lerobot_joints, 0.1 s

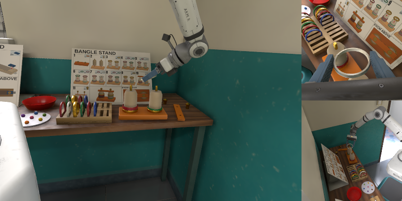R joints -6 50 83 51 76 38, 615 223 183, -31 73 -61, 88 46 10, 67. Torso joints 489. Base. Camera 164 -290 302, 64 70 -32, 75 -66 7
{"j1.pos": -5.5, "j2.pos": 50.4, "j3.pos": 83.0, "j4.pos": 51.3, "j5.pos": 76.0, "j6.pos": 38.0, "grip.pos": 61, "t1.pos": 489.3, "forward.pos": 0.0, "left.pos": 0.0, "turn_left.pos": 0.0}

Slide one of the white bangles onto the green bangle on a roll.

{"j1.pos": -2.4, "j2.pos": 55.6, "j3.pos": 78.3, "j4.pos": 56.4, "j5.pos": 82.6, "j6.pos": 39.0, "grip.pos": 57, "t1.pos": 489.3, "forward.pos": -0.2, "left.pos": 0.0, "turn_left.pos": 0.0}
